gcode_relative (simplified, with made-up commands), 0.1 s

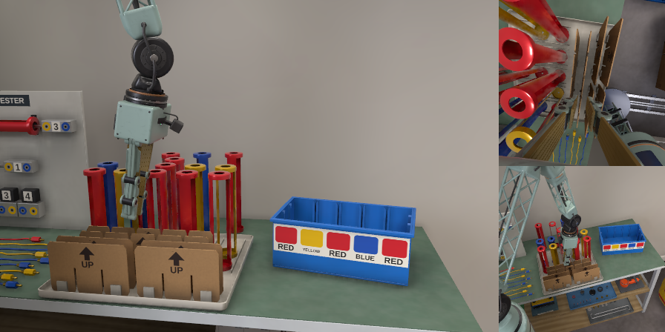R 562 96 990, -16 10 -98, -55 -83 1, 24. Base. Camera 374 -948 1311, 41 89 -22, 91 -42 -1

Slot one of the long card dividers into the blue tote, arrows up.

G91 G1 X-0.2 Y0.3 Z-0.7
